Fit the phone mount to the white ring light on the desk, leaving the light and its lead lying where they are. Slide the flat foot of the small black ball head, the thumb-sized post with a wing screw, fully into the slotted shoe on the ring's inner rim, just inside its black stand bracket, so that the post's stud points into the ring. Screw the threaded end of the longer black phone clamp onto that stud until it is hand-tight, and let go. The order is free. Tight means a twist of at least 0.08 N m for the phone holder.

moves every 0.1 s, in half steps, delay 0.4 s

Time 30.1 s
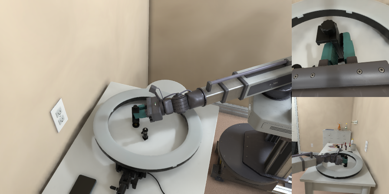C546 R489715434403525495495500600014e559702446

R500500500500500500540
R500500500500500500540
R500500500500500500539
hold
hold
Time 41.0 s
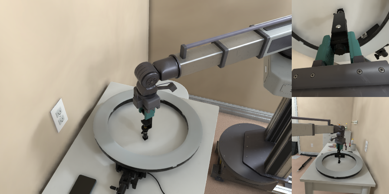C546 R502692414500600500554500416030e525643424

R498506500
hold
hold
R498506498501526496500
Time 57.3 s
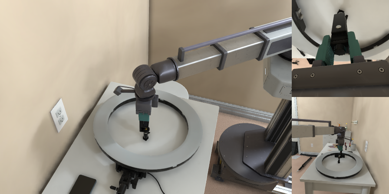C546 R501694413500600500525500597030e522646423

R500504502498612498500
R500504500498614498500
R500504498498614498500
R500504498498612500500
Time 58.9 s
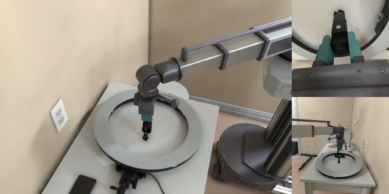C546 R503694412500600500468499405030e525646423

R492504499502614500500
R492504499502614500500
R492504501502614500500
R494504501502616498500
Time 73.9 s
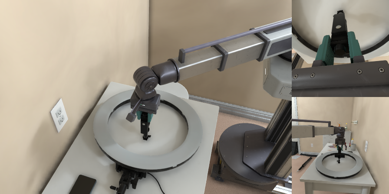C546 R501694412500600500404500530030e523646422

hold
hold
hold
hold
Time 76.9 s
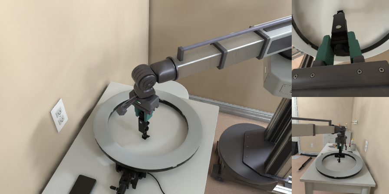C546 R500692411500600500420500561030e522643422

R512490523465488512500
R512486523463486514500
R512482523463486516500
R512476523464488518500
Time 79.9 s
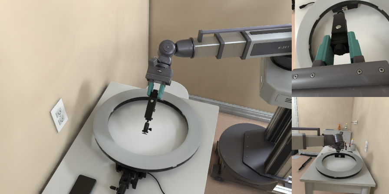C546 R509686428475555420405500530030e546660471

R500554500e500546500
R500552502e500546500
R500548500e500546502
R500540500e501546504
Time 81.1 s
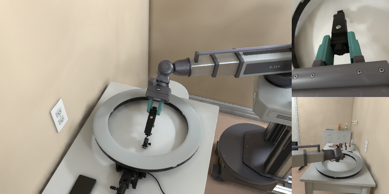C546 R509708428475553419405500530030e546682471

R505530515521500494500
R505542517528500491500
R505542517530500489500
R505542517532500490500
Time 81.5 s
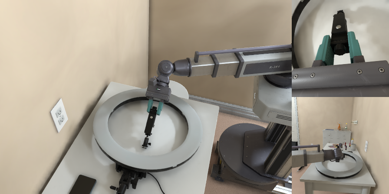C546 R510709429475555420404500529030e546682471

R505540515532500490500
R504536513532500490500
R504534511532500490500
R504532511530500491500
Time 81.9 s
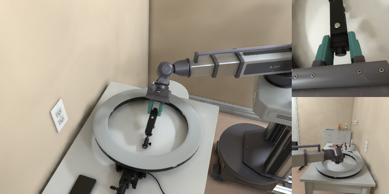C546 R511717432479571432404500529030e545682469

R503530509530500491500
R503526509530500489500
R501520506528500491500
R501516504524500492500
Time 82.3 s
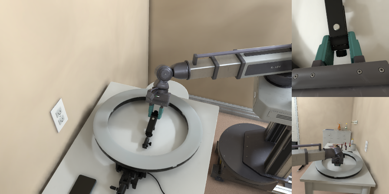C546 R511723435484585449404500529030e544682465

R502512502517500495500
hold
hold
hold
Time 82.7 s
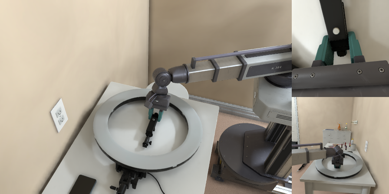C546 R512727437489594466404500529030e541682459

R500504500500500500529
hold
hold
hold
hold
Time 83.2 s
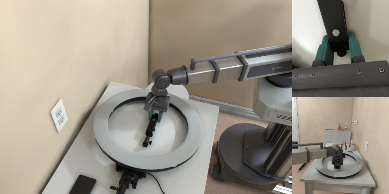C546 R512728437490595470404499529030e541682458

hold
hold
hold
hold
R500498500
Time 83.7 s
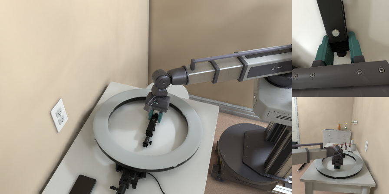C546 R512728437490595470404499529032e541682458

hold
hold
R493498482
R488498463
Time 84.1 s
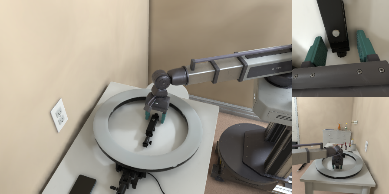C546 R512728437490595470404500529059e541682458

R482500444
R478500433500502498500
R477502427500504498500
R477500427500506500500
R481500425500510500500
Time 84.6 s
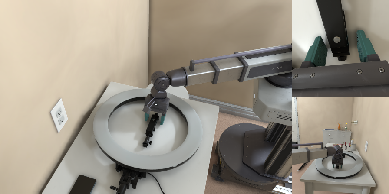C546 R510728432490595470404500529059e538682452

R484500430500514500500
R490500445500514500500
R497500463500510500500
R499500482500506500500
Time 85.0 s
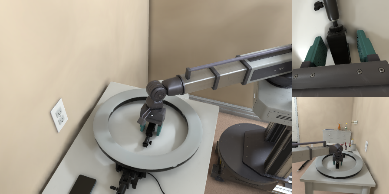C546 R506728417490595471406500533059e533682438

hold
R500500500
R500500500
hold
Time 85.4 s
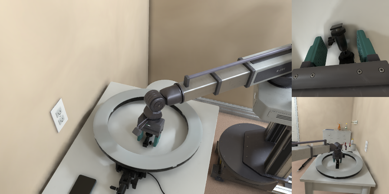C546 R504728407488595472409500541059e533682430

R500500500500500500460
R500500500500500500460
R500500500500500500460
hold
R500500500500500500460
R500500500500500500460
R500500500500500500463
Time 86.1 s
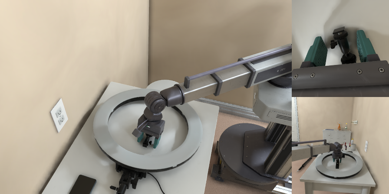C546 R504728406488595472409500541059e533682430

hold
hold
hold
hold
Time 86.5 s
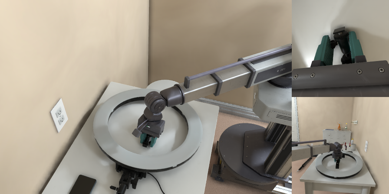C546 R504728406488595472409500541032e533682430

hold
R500496500
R500482500e500482500
R500468500e500468500
R500462500e500462500
R500468500e500470500
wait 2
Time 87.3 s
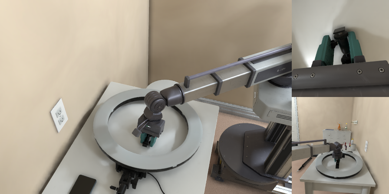C546 R504726406488595472409500541031e533679430

hold
hold
R498500498
R492498486498500502500
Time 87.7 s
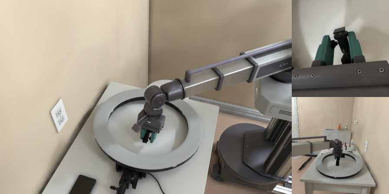C546 R504721406488595472409500541031e533675430

R483496470493500503500
R472492454487500504500
R467490445485500505500
R474490455487500506500
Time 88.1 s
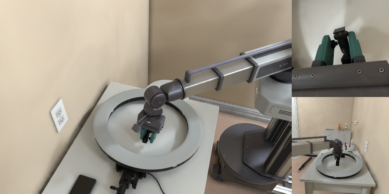C546 R503721405487595471409500541031e532675429

R483492469491500504500
R491496484
hold
hold
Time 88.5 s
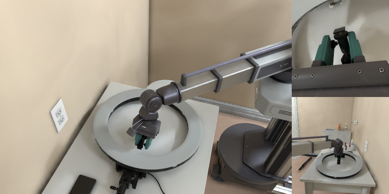C546 R498719395484592463409501541031e528675424

hold
R501500496
R499502494504500499500
R496504489506500499500
R496504487508500499500
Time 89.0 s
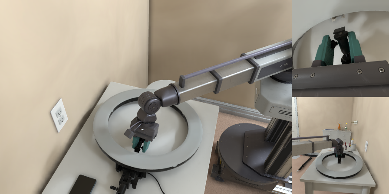C546 R497719393483591461409501541031e527675423

R496504487508500499500
R496504487508500499500
R496502489
R497502493504500501500
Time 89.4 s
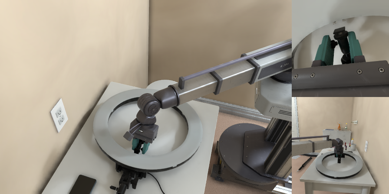C546 R496720391484592464409500541031e526675420

hold
R500500498
hold
hold
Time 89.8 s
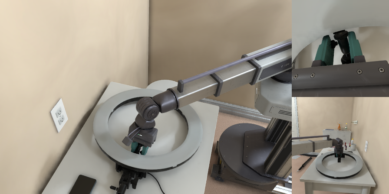C546 R495720389484593468409498541031e525675416

hold
R500502500
R500508500e498508500
R500512500e498512500
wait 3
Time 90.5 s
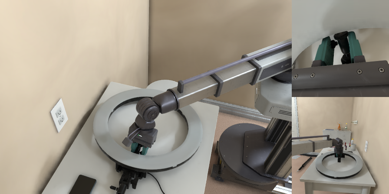C546 R495721389484593468409498541031e525675416

hold
hold
hold
R500502500
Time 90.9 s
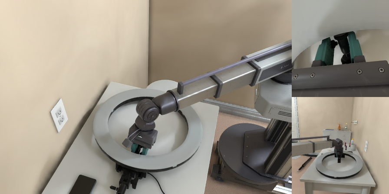C546 R495722389484593468409498541031e525676416

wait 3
R500502502
R500504502
hold
hold
R502500500
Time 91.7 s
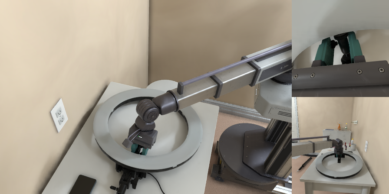C546 R495722389484593468409498541031e525677416

hold
hold
hold
R500504500
R500508500
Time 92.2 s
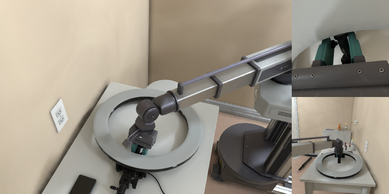C546 R495723389484593468409498541031e525677416

R500510500
hold
hold
hold
R500502500
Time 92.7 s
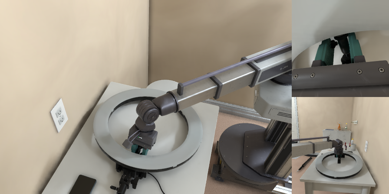C546 R495724389484593468409498541031e525678416

R500508500e498508500
R500514500e498514500
R500512500e498514500
hold
hold
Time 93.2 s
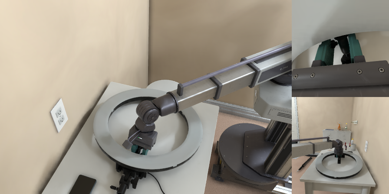C546 R495724389484593468409498541031e525679416

R502500500
hold
hold
hold
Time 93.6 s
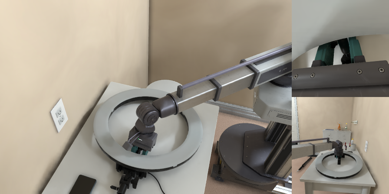C546 R495726389484593468409498541031e525681416

R500504500
R500508500
R500508500
hold
R498504500500500498500
hold
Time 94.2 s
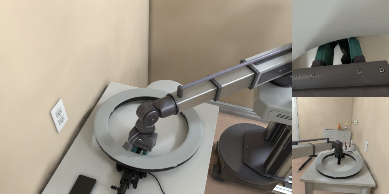C546 R495727389484594469409498541031e525681416

hold
hold
R498498500
R498494500
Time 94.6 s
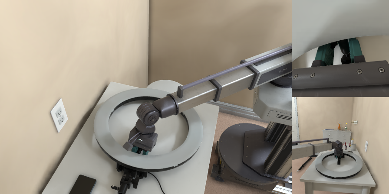C546 R496727389484593468409498541031e525682416

hold
hold
hold
hold
hold
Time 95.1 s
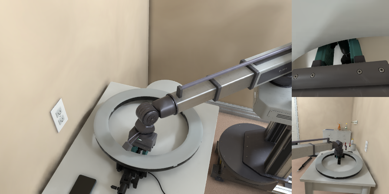C546 R495726389484594468409498541031e525681416

R500496500
R500494500
R502492500
hold
R500500500
hold
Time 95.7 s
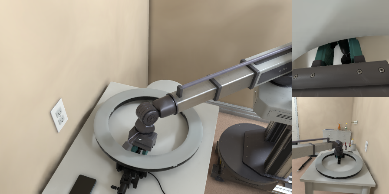C546 R495726389484594468409498541031e525680416

hold
hold
R500502500
R500510500e500510500
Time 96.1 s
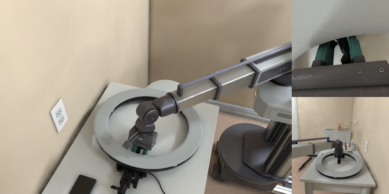C546 R495725389484594468409498541031e525680416

R500516500e500516500
R500514500e500514500
hold
hold
hold
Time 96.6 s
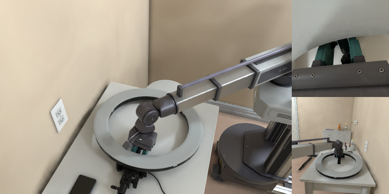C546 R495727389484593468409498541031e525681416

hold
R498506500505502497500
hold
R500508500505502497500
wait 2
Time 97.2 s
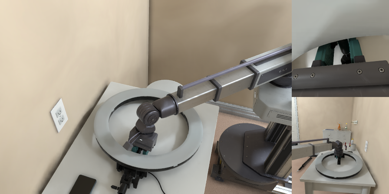C546 R496727389484593468409498541031e525682416

hold
hold
hold
hold
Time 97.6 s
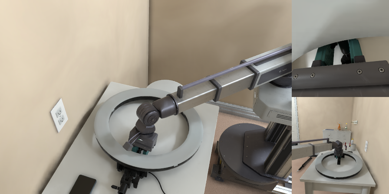C546 R496727389485594468409499541031e525682416

hold
R498502500
R498496500e502492490
R498492498506502501500e502490490
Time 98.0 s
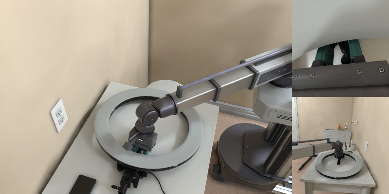C546 R496727389486594468409500541031e524682416

R498492498
hold
hold
hold
hold
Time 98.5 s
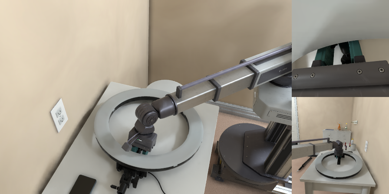C546 R495726389486594470409500542031e524680415

R502502502
R502504502
hold
hold
R500500502500500502522
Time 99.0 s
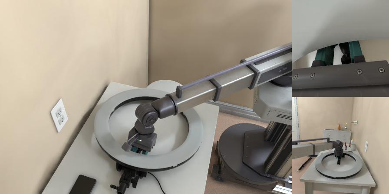C546 R495727389486594470409499542031e524681415

hold
hold
hold
hold
hold
